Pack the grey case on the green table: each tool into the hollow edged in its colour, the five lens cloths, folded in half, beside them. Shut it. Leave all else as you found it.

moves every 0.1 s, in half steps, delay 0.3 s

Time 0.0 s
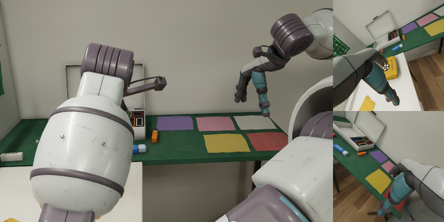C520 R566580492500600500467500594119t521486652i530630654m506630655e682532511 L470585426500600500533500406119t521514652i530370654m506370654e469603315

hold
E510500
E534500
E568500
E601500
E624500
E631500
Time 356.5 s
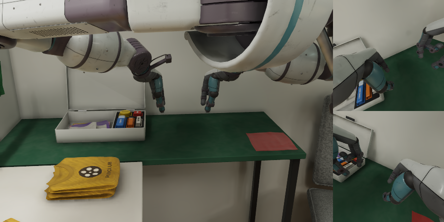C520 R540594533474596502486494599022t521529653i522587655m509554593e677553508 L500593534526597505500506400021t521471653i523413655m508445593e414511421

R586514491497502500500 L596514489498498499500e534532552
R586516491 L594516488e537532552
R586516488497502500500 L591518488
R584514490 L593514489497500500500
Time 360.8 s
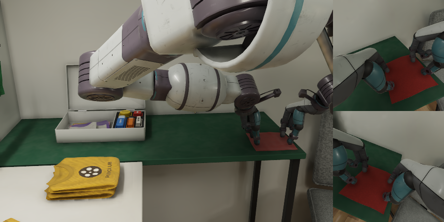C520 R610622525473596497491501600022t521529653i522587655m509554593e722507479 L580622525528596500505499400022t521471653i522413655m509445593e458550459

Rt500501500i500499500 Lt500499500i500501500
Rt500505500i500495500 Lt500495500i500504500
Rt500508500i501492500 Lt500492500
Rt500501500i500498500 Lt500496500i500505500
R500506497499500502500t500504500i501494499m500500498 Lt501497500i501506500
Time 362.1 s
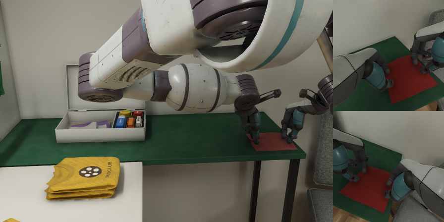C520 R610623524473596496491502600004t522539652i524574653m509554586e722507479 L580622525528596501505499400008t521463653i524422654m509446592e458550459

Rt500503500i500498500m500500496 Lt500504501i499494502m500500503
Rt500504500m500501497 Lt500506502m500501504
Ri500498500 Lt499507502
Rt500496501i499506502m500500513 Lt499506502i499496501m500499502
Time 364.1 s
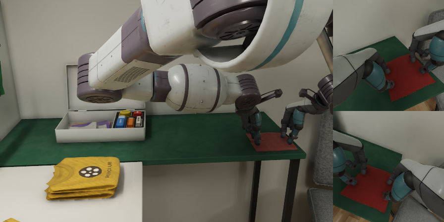C520 R610622524473596496491501600015t521533653i523582655m509554593e722507479 L580622523528596500505499400014t521467654i523419655m509446593e458551458

Rt500502499 L502506501
hold
Lt500498500i500501500
Rt500505500i500497500 Lt500495500i500505500
R500506500497500500500 L499506502497500500500i501506500
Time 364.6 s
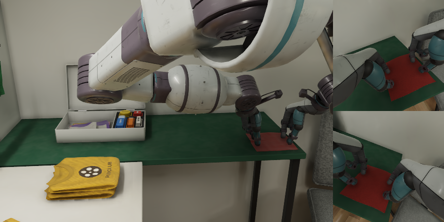C520 R610622524473596496491502600014t522533653i523581654m509554593e722507479 L580622523528596501505499400014t521467653i523419655m509446593e458551458

Ri501496500 Lt500493500i501507500
Rt500504500i501495500 L500508500496500502500t500495500i501508500
R500508500497500500500t500504500 Lt500495500i501508499
Ri500495500 L503508497496500499500t500495500i501510499
R500508497496500499500t499504500i500494500 L501510496496500499500t500495500i501511499
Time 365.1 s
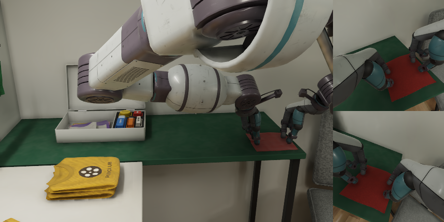C520 R610622524473596496491502600009t522537653i523579655m509554593e722507479 L580622524528596500505499400007t521461654i524422656m509446593e458550459

Rt500504500 L501508496494500500500t500495500
R500508497494500500500t500504500i501492499 L501510496t500495500i502512498
Rt500504500i501491499 Lt500495500i502512497
Rt500504500i502490499 L500508497496500499500t500495500
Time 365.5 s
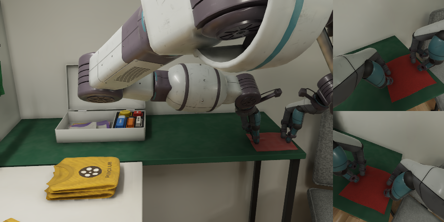C520 R610622525473596495491503600003t521542653i523577656m509554593e722507480 L580622524528596499505497400000t521454654i524427657m509446593e458550459

Rt500504500i502490499 Lt500495500
Rt500504500i502489498 Lt500497499i500504499
Rt500504500i501489498 Lt500494498i501508498m500500499
Rt500504500i501491498 Lt501490496i502512496m500501496
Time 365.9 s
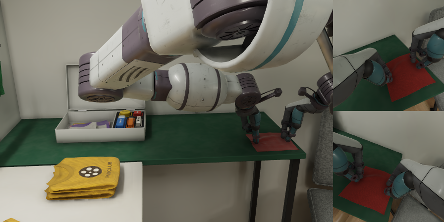C520 R610622525473596494491504600000t522546653i524574657m509554593e722507479 L580622523528596497505495400000t521450654i525435655m509446593e458550459

Rt500504500i501493498 Li502513496
Rt500505500 Lm500500496
Rt500502499 Lm500500496
Rt500505498i501492498m500500498 Lm500500496
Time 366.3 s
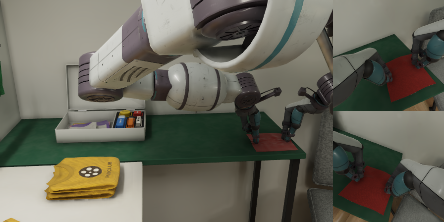C520 R610622524473596493491504599000t522550654i525567656m509554593e722507479 L580622523528596496505495400000t521450654i525435655m509446590e458550459

Rt500508496i501488496m500499496 Lm500500496
R500504497 L501502498502500501500m500500496
R501500498t501509497m500500496 L501498498m500500496
R501496498501500498500i502490497m500500496 L500496497503500500500m500500496e499494502
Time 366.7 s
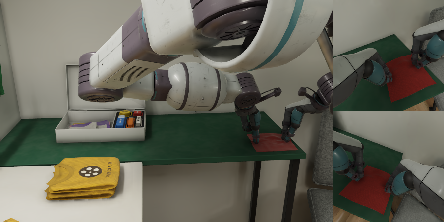C520 R610622524473596493491505599000t522551653i525566655m509554592e722507480 L580622523528596496505495400000t521450654i525436655m509446585e458550459

R500492500503500500500m500500496 L498492499m500499497
Rt501508498i502491497m500500496
R500498500t501510497i501490496m500500496 L500498500m500498499
R500500500t501511497i501490497m500500496 Lm500499499
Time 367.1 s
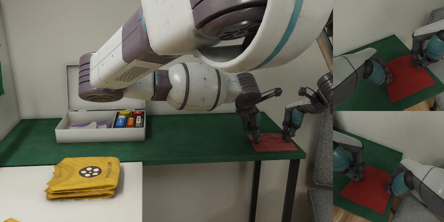C520 R610622524473596494491504600000t521550653i525565655m509554586e722506479 L580621523528596498505496400000t521451654i525437655m509446580e458549459

Rt500503499i499502500m500501498
Rm500501503
Rt500498500i499504501m500500505 Lt501494498i501505498m500500502
R500500497t500485501i498515502m500500507 Lt500511500i498488501m500501507
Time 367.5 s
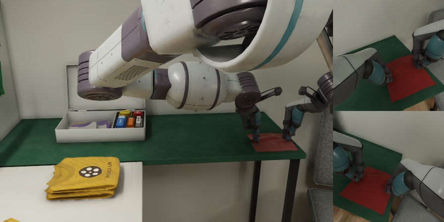C520 R610621524473596494491504600000t521549654i525565655m509554581e722506479 L580621523528596498505496400000t521451654i525437655m509444579e458549459

R500502494t501478501i496527501m499500507 L500500497502500501500t501522500i497471501m500501513
Rt501475499i498522499m499500507 Lt501526500i497472501
R500502497502500501500t500482499i498517498 Lt500520500i498482500m500500507
R500500497t500490499i499509498m500500502 L500502497i499490499
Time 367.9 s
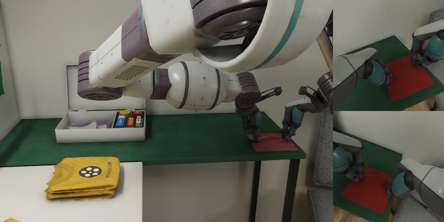C520 R610621524473596494491504600002t521542654i523574657m509554587e722506479 L580621523528596498505496400000t521456654i525433655m509445583e458549459

R500500494i500503499
R500500494501500498500t500499500i500500499 L500500497
Ri500499499
R500502497
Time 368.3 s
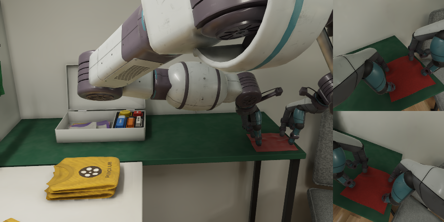C520 R610621523472596495491503600034t521521653i521596655m508554593e722506479 L580621522527596499505497400034t521480654i522406655m509446592e458549459

R500502497 L500502497
L500502497501500498500
R500500497502500501500 L500500497
R501500496 L500500497
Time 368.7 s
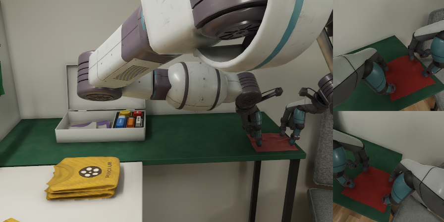C520 R609621522473596495491502600034t521520653i521595655m508554593e722506479 L580621522527596499505497400035t521480654i522404655m509446593e457549459

hold
hold
hold
R498502499 L501502498
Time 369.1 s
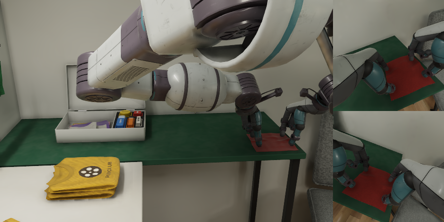C520 R610621521472596496491501600034t521520653i521595655m508554593e722506479 L579621522528596499505498400035t521480654i522404655m509446593e457550458

R500506497 L500506497
R500508497 L501508496
R500508497 L500508497
R500506497 L500506497
R501508496 L500508497i500501500
